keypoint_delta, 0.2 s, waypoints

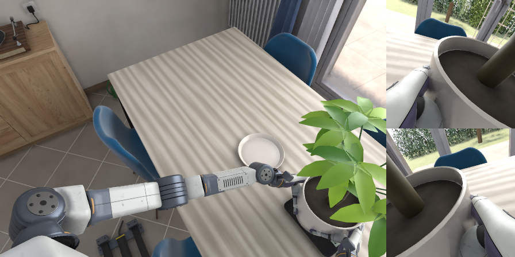R 420 889 256, -24 57 78, 96 0 29, 96, tips 9 -33 110, 17 129 109, 3 124 115, -13 119 114, -28 115 94. L 378 892 330, 53 57 -63, -76 0 -65, 96, tips 10 33 111, 17 -132 105, 2 -127 114, -13 -119 115, -28 -115 94. Base. Camera 979, -4 80 60, 100 5 0

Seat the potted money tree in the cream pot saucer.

R488502520496499495494500501t505502501i504493504m501500498r500501499l500500500 L512499479494503500498501496t505497501i504507506m502503499r500498498l500498498 B500500500
